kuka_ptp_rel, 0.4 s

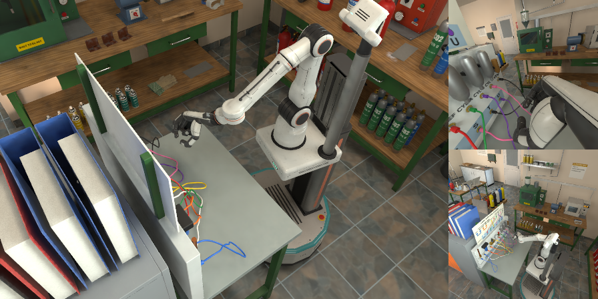R joints -6 -11 138 -88 38 150, 595 -55 241, 65 15 -74, 22 -97 0, 11, tips 25 43 155, 25 90 157, 9 61 105, -14 57 94, -30 55 85. Torso joints 540. Base. Camera 831 953 1409, -26 -58 -77, -92 39 1

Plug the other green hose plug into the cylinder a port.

END
